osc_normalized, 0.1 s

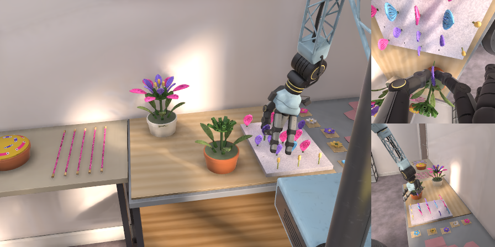R 677 98 160, 17 36 -92, -97 -10 -21, 3, tips 0 -16 176, 30 120 161, 0 10 178, -30 120 161. Camera -433 467 864, 86 -6 -51, -9 -100 -3

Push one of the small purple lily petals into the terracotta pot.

[-0.015, 0.029, 0.137, 0.025, -0.030, 0.133, 0.99, 0.000, 0.000, 0.000, 0.000, 0.000, 0.000, 0.000, 0.000, 0.000, 0.000, 0.000, 0.000]
